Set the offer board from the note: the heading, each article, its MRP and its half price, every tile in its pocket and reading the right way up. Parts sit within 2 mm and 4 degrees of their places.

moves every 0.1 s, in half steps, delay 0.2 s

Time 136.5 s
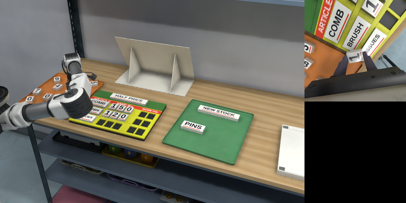C533 R414718572500600500533501406045e435657484

R547500464500538500500
R547500464500536500500
R547500466500536500500
R547500466500536500500
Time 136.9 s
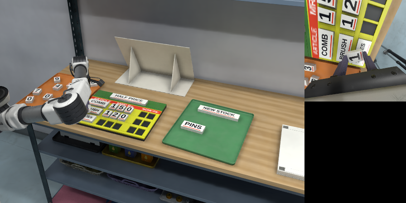C533 R424718564500600500506500400045e432656474

R543502467500534500500
R538506470500532500500
R532510477499526498500
R524512483499518498500
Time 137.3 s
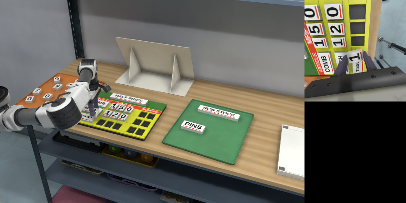C533 R434719557499600500479500402045e429656467

R515510489500510500500
R508508494500506500500
R503508497500504500500
R500510500
